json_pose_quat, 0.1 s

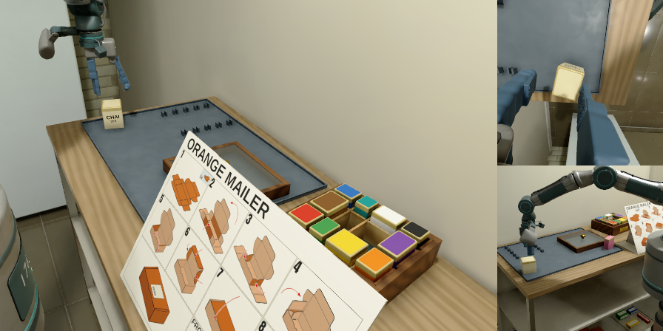R 371 656 126, 1 -1 -100, -99 11 -1, 69. Base. Camera 283 -563 565, 38 77 -51, 91 -42 4
{"arm": {"position": [0.371, 0.656, 0.126], "rotation": [0.002, 0.666, -0.746, 0.007], "gripper": 0.069}, "base": [0.000, 0.000, 0.000]}

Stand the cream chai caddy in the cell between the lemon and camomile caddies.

{"arm": {"position": [0.365, 0.668, 0.116], "rotation": [0.000, 0.666, -0.746, 0.004]}}
